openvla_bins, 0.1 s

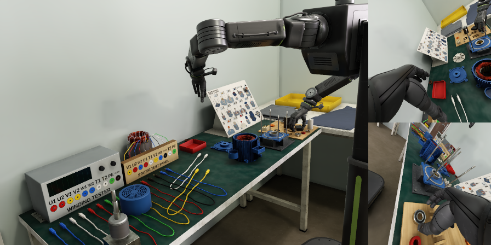R 636 34 1674, 8 95 29, -98 13 -17, 45, tips 13 11 104, 20 68 105, 5 68 105, -8 34 56, -18 33 50. L 87 -114 1380, 8 95 30, -14 31 -94, 81, tips 13 10 103, 18 -89 104, 3 -90 105, -11 -90 102, -24 -88 86. Base. Camera 627, -8 -95 -29

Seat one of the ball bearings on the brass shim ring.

128 132 130 128 128 128 142 128 128 128 128 128 128 128 128 128 128 128 128 128 128 128 128 128 128 128 128 128 255 128 128 128 128 128 128 128 128 128 128 128 128 128 128 128 128 128 128
